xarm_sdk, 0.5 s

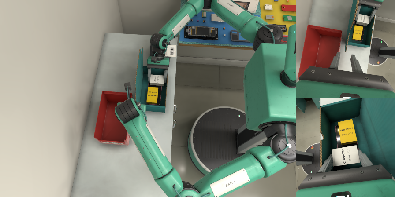R 566 -128 33, -1 62 -79, 100 0 -1, 74. L 647 111 196, 1 -39 -92, -100 -1 -1, 34. Base. Camera 526 465 1151, 6 -39 -92, -99 -10 -3
right.set_servo_cartesian([566.2, -128.4, 33.2, -179.1, -38.3, 89.4])
right.set_gripper_position(574)
left.set_servo_cartesian([647.4, 110.7, 196.1, -179.5, -23.2, -89.6])
left.set_gripper_position(263)
base.move(0.0, 0.0, 0.0)

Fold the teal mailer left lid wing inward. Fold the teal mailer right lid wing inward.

right.set_servo_cartesian([566.3, -128.8, 44.2, -179.2, -38.3, 89.4])
right.set_gripper_position(674)
left.set_servo_cartesian([647.5, 110.6, 196.0, -179.5, -23.2, -89.6])
base.move(-0.1, 0.1, 0.0)
